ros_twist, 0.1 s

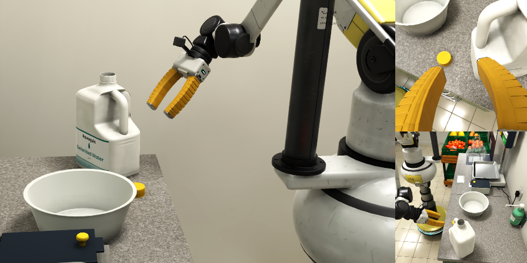R 589 334 188, -33 62 -72, 85 53 7, 49. Camera -914 561 671, 92 -20 -33, -20 -98 5

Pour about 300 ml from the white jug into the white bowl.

twist: {linear: {x: 0.027, y: 0.048, z: 0.038}, angular: {x: 0.91, y: 0.62, z: -0.35}}
gripper: {position: 0.049}
